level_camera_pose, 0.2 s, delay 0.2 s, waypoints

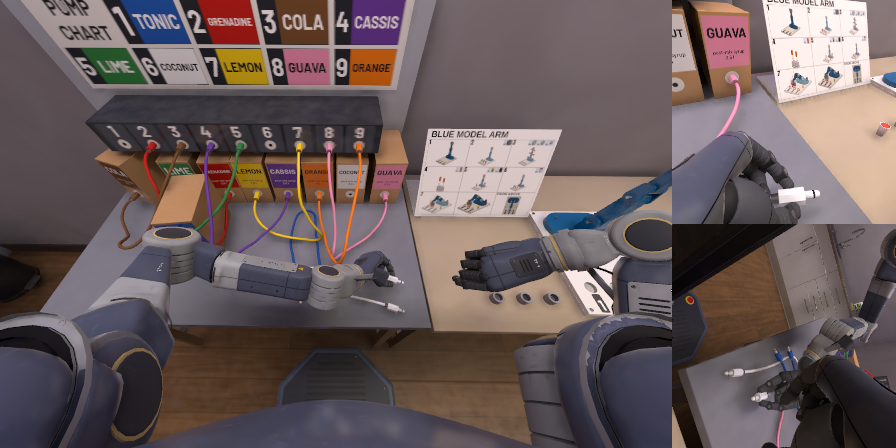R 279 456 191, -19 89 41, -91 0 -41, 26, tips 15 18 124, 15 75 125, 6 44 74, -9 40 65, -21 38 59. L 144 589 233, 64 76 -16, -21 -3 -98, 3, tips 15 -34 124, 18 -61 126, 6 -43 70, -10 -40 62, -21 -40 56. Base. Head 0 55. Camera 1449, 0 82 57, 100 0 0
R570614298481589541409500459026t500500500i500500500m500500500r500500500l500500500 L536647308564576484479497402003t500500500i500500500m500500500r500500500l500500500 B500500500 E500500

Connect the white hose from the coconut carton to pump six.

R570614298481589541409499459026t500499500 L534624303569569479487483402000t505476490i502523490m500500496r500500496l500499497 B500499500
